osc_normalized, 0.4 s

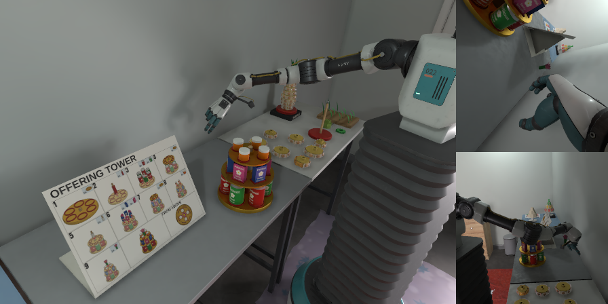R 412 -687 141, 31 -39 -87, 78 63 0, 70, tips 15 4 125, 24 89 125, 6 89 125, -10 41 66, -21 39 59. Base. Camera 1057 351 721, -51 -70 -50, -83 55 6

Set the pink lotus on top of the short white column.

[-0.013, -0.003, 0.004, 0.000, 0.000, 0.000, -0.45, 0.000, 0.000, 0.000, 0.000, 0.000, 0.000, 0.000, 0.000, 0.000, 0.000, 0.000, 0.000, 0.000, 0.000, 0.000, 0.064, -0.005, 0.017]
